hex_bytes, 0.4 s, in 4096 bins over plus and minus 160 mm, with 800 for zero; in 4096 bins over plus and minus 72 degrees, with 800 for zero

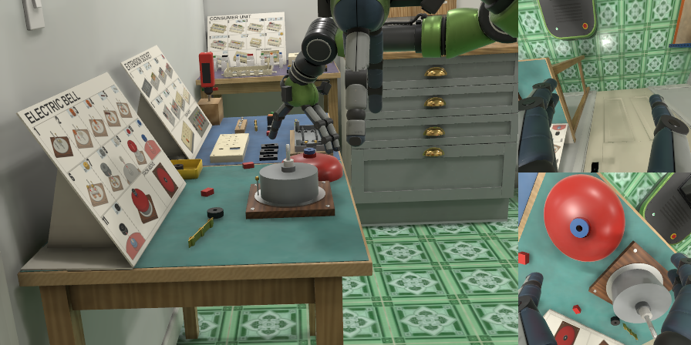R 72 346 1296, 0 100 0, 66 0 -75, 126, tips 0 -93 133, 12 91 135, -12 92 135. L 99 140 637, 0 100 0, -22 0 -98, 126, tips 0 75 145, 12 -74 147, -12 -74 147. Base. Camera 1255, -2 30 95, 100 6 0

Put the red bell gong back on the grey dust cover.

9D16D784C800800800000800800800800800800800800800800800800800800800000800800800800800800800800800800800800
